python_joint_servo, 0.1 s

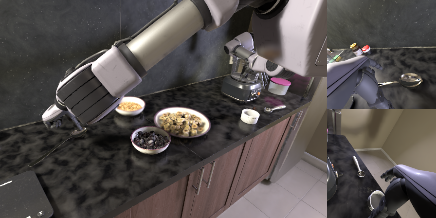R joints 40 -10 54 -36 -114 129, 556 -268 199, 9 1 -100, -62 -78 -6, 96, tips 15 -12 123, 26 105 124, 5 106 125, -16 106 122, -40 102 103. L joints -23 52 88 20 -48 90, 352 640 102, 15 -17 -97, -37 -92 11, 71, tips 15 12 123, 26 -104 124, 5 -43 74, -11 -40 66, -27 -38 60. Torso joints 706. Base. Camera -398 456 593, 85 -22 -48, -21 -97 8
right.servo_j([0.697, -0.181, 0.935, -0.624, -1.991, 2.257])
right.gripper.move(0.096)
right.move_thumb(0.015, -0.012, 0.123)
right.move_index(0.026, 0.105, 0.124)
right.move_middle(0.005, 0.106, 0.125)
right.move_ring(-0.016, 0.106, 0.122)
right.move_little(-0.040, 0.102, 0.103)
left.servo_j([-0.400, 0.914, 1.531, 0.348, -0.840, 1.563])
left.gripper.move(0.071)
left.move_thumb(0.015, 0.012, 0.123)
left.move_index(0.026, -0.104, 0.124)
left.move_middle(0.005, -0.043, 0.074)
left.move_ring(-0.011, -0.040, 0.066)
left.move_little(-0.027, -0.038, 0.060)
torso.move(0.706)
base.move(0.000, 0.000, 0.000)

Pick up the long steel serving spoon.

left.servo_j([-0.417, 0.936, 1.529, 0.275, -0.908, 1.680])
